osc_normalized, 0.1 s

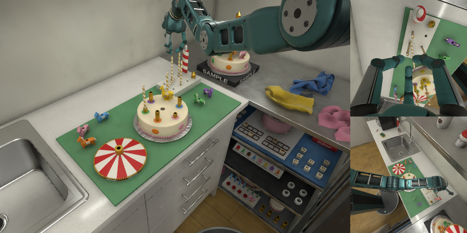R 666 -275 203, 7 -1 -100, -97 25 -7, 22, tips 0 -20 153, 16 10 152, -17 10 152. Base. Camera -6 408 654, 51 -55 -66, -71 -70 2

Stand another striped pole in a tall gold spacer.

[0.002, -0.001, 0.000, 0.000, 0.000, 0.000, 0.70, 0.000, 0.000, 0.000, 0.000, 0.000, 0.000, 0.000, 0.000, 0.000, 0.000, 0.000, 0.000]
